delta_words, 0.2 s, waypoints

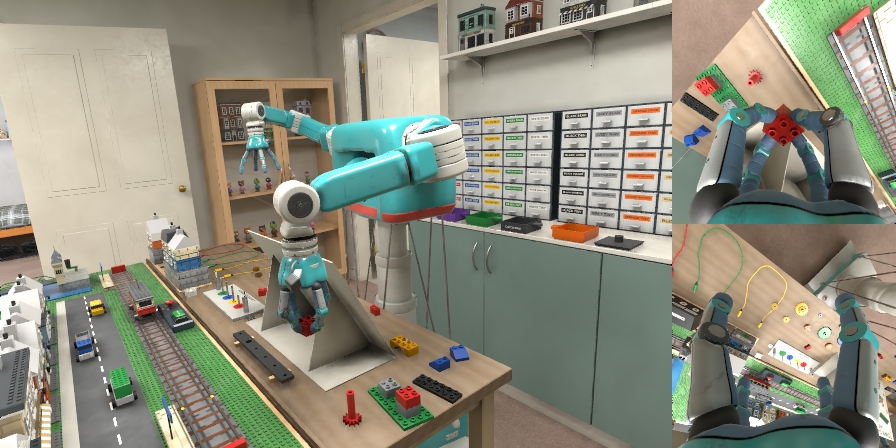R -301 115 1589, 0 100 -1, 40 -1 -91, 126, tips 0 -73 123, 72 0 123, 0 72 123, -72 0 123. L -76 320 668, -1 100 0, -75 -1 -66, 25, tips 0 19 122, 20 0 122, 0 -20 122, -19 0 122. Base. Camera 1269, -2 22 98, 100 8 0

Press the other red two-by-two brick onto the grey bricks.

R left 2 down 1 near 1t500500500i500500500r500500500 L left 2 down 2 near 1 tipaway 0 close 15t500479488i470500481m500530481r530500481 B501498519
